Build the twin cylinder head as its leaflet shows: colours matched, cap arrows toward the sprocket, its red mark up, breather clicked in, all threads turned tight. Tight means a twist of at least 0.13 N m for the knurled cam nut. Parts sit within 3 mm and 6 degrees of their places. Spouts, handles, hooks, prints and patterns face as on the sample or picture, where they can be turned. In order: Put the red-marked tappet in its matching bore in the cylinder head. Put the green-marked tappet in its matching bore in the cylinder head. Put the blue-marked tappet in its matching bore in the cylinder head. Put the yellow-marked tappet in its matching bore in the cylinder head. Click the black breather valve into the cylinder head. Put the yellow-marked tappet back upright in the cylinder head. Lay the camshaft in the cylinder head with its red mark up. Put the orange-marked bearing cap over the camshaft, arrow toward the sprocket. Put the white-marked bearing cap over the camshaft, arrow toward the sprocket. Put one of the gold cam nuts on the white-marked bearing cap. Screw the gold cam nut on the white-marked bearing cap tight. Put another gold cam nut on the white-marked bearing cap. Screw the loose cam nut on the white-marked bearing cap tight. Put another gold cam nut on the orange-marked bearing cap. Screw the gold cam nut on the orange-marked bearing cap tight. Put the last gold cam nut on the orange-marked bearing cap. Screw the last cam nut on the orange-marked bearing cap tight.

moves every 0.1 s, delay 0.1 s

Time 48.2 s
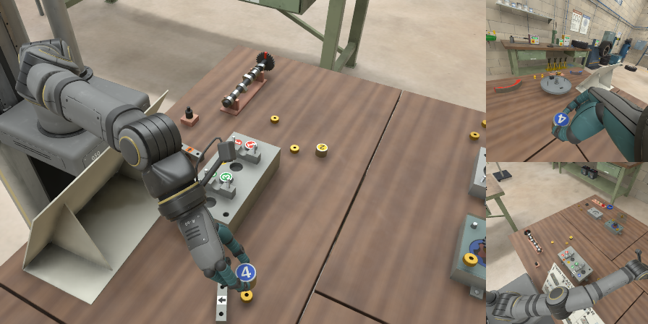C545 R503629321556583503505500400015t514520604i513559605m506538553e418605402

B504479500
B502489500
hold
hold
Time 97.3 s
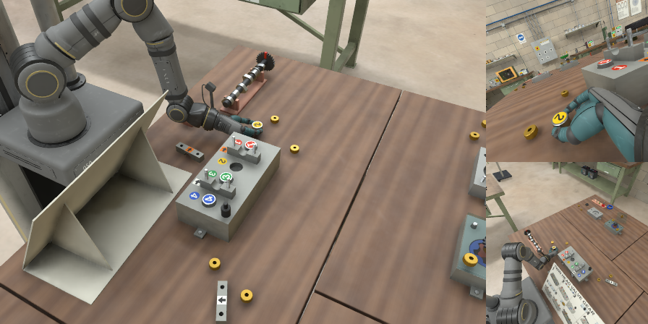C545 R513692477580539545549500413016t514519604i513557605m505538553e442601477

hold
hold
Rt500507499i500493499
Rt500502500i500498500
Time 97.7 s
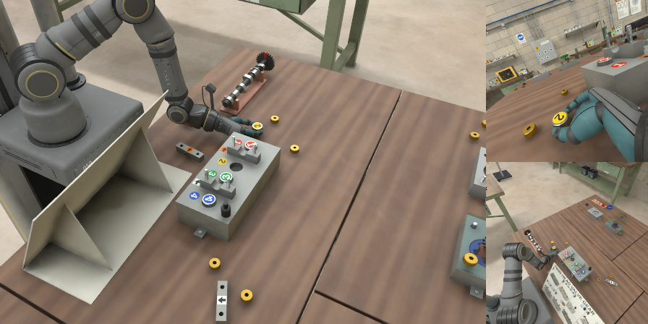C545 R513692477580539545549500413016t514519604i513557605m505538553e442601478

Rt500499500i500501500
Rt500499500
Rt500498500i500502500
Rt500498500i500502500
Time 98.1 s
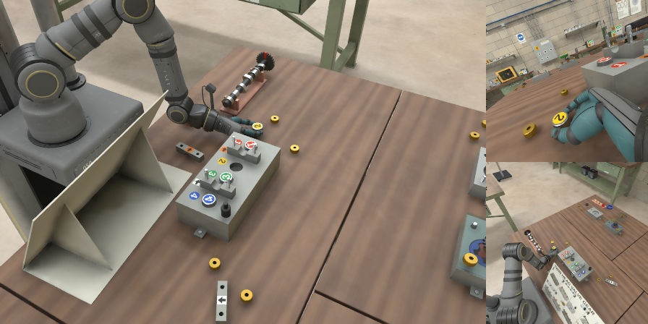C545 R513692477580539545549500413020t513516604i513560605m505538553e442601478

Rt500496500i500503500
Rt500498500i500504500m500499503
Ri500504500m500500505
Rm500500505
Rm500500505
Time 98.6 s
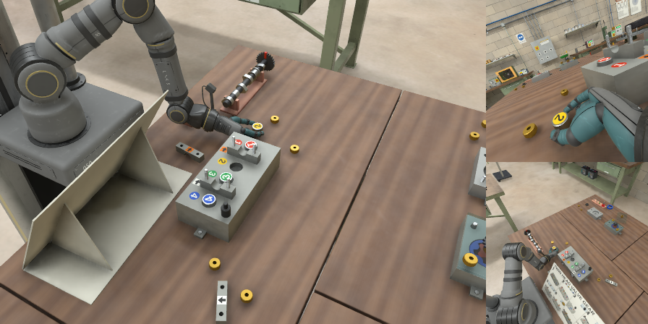C545 R513692477580539545549500413024t513514604i513564605m505537558e442601478

Rm500500504
Rm500499504
hold
Rm500500501
hold
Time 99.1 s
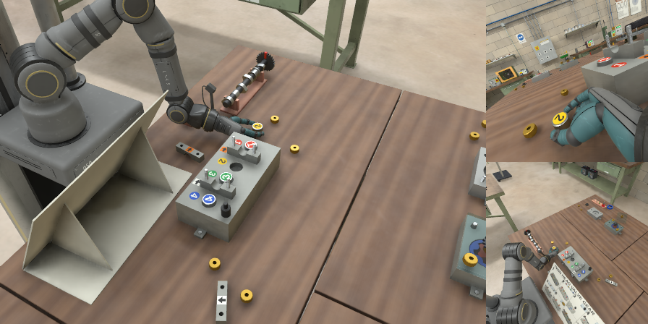C545 R513692477580539545549500413024t513514604i513564605m505537562e442601478

R500498499t500497500i500503500
R500493499t500496500i500504500
R500487498499500502500i500503500
R499484498496500507500
R499484498493500513500e481472497
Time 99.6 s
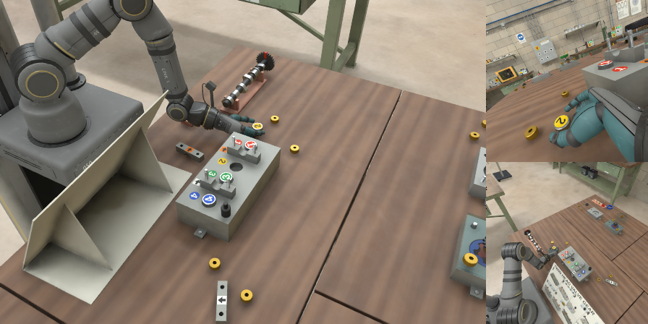C545 R513689477579542545549500413029t513511604i513568605m505537562e440597477

R498486498491500517500
R497487498490500518500
R496488497490500518500
R496489497490500518500
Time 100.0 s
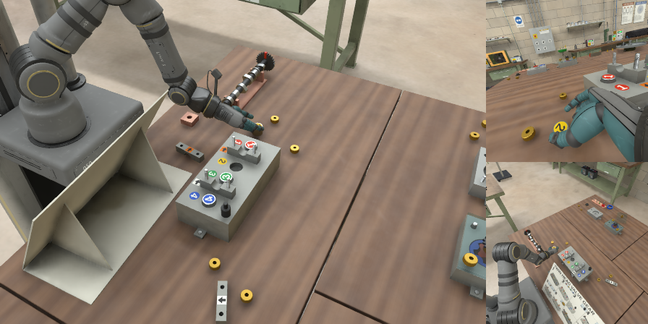C545 R512685476569561539549500413029t513510604i513568605m505537562e433588475

R496490496490500519500
R495491497490500518500
R495493497491499516500
R495496498493499512500
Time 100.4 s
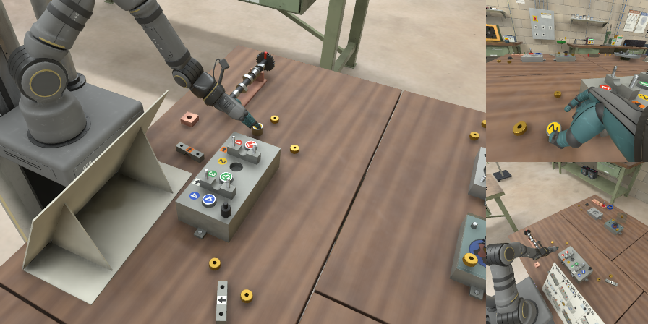C545 R510683475554578530549500413029t513510604i513568605m505537562e427583476

R497498498496499508500
R498500498498500504500
hold
hold
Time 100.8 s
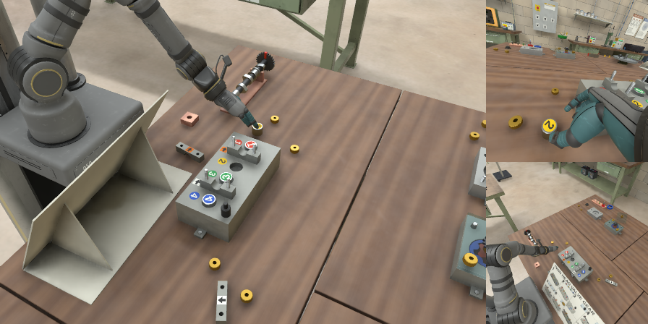C545 R509683474549583528549500413029t513510604i513568605m505537562e426582476

hold
R503505501
R507511503
R510516505
R511517505t500501500
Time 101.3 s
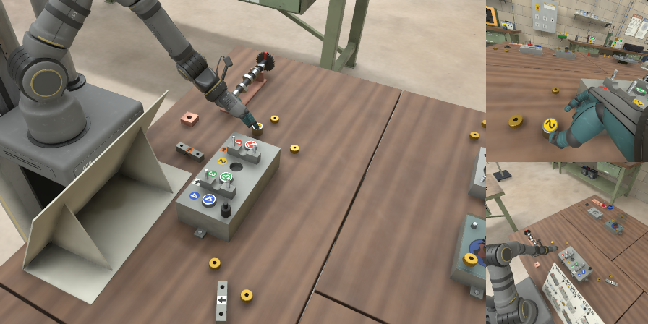C545 R510685475548583527549500413029t513510604i513568605m505537562e428585478

R509515505t500506500i500495500
R507512503t500502500i500498500
R504507502t500505500i500496500
Rt500499500i500501500
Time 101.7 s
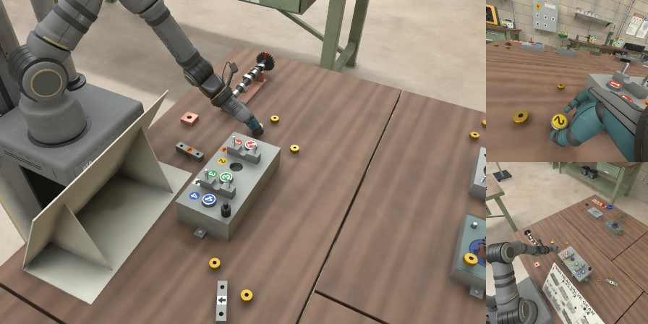C545 R513690477549583527549500413025t513514605i513565605m505537562e431589479

hold
Rt500502500i500497500
Rt500505500i500495500
Ri500495500
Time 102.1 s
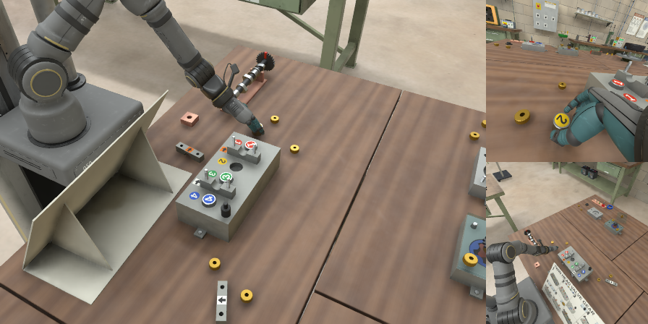C545 R514691477549583527549500413021t513516605i513562606m505537562e431589480

Rt500505500i500494500
Rt500504500i500494500
Rt500504500i500496500
Rt500503499i501496499
Rt500507498i501492498m500500498
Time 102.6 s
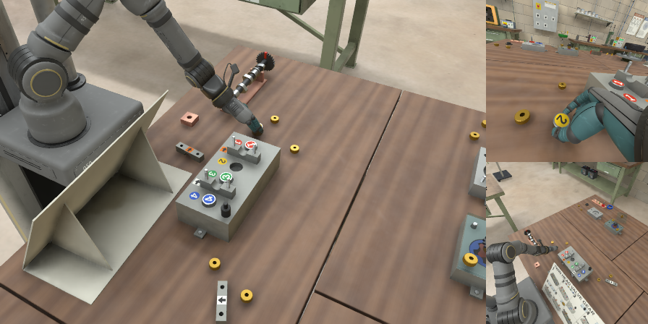C545 R514690477549583527549500413016t513519605i513559606m505537562e431589480

Rt500510497i501490497m500500497
hold
Rt501510498i501490498m500500497
hold
Rm500500497
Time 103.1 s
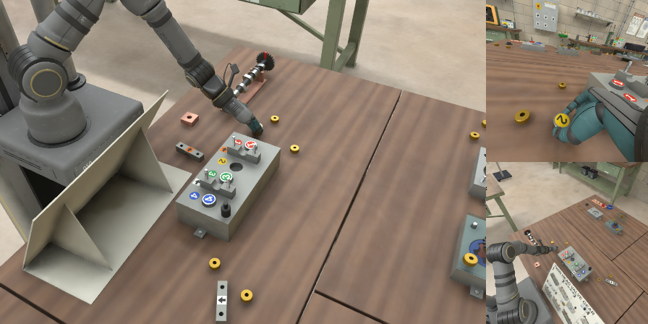C545 R514691477549583527549500413015t513519604i513557605m505537558e431589480

hold
R500498499
R500489498500498499500m500500498
R500478496500497499500
R499461493500493500500e480474486
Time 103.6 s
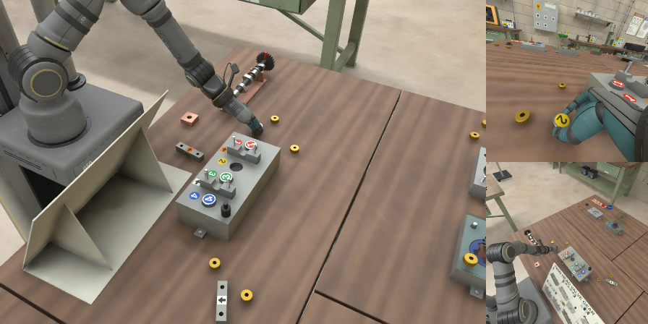C545 R514689477549583528550500413015t513519604i513557606m505537555e430587478

R498447490500489500500m500501498e472467478
R497439485500485500500
R495438481500483500500
R494440475500482500500
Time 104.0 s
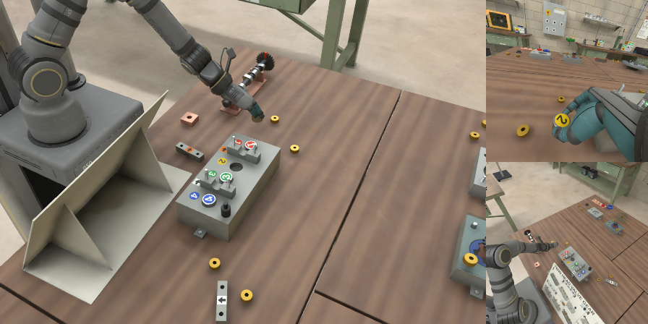C545 R513671474545583534561500421016t513519604i513557606m505538553e420575469

R493442470500482500500
R492447463501481500500
R490453457501481501500
R489464450500481501500
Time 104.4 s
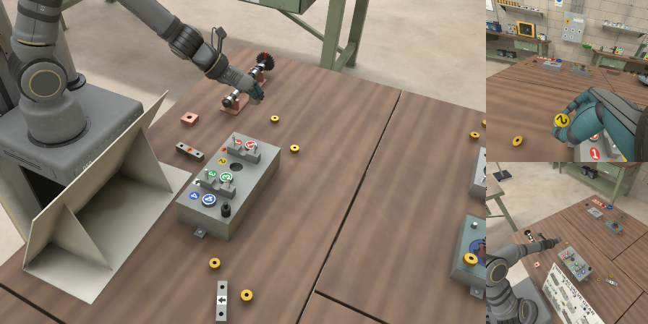C545 R510652464536583543577500436016t513519604i513557606m505538553e408568456

R487475446500481500500
R487491444500481499500
R487506443500481499500
R488524446500481500500e529509485
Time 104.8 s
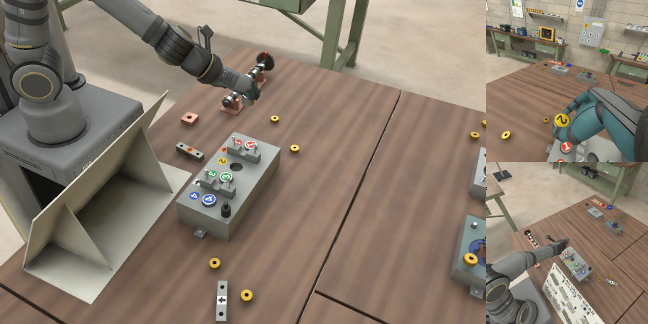C545 R506645446525583550589500454016t513519604i513557606m505538553e406567449

R489537451500481500500
R491548461500482500500
R493554469500483500500
R495552479500486500500
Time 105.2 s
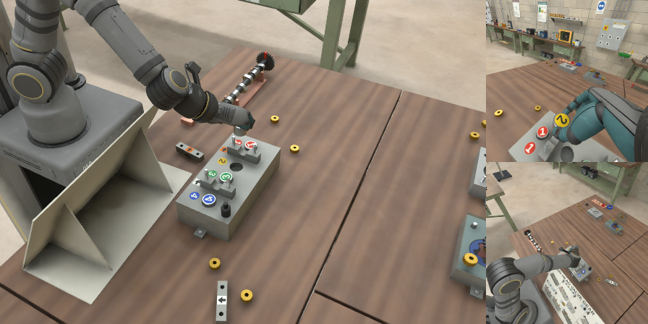C545 R502657431514583554597500475016t513519604i513557606m505538553e420573443

R496545486500490500500
R498529493500494499500
R499515497
hold
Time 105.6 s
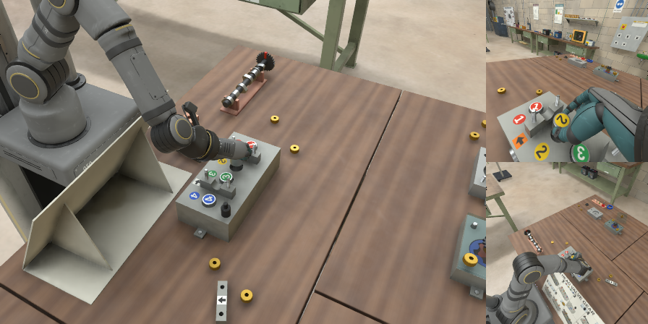C545 R500672426508583556599500486016t513519604i513557606m505538553e429580438

hold
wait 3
R500499500
R500499501
hold
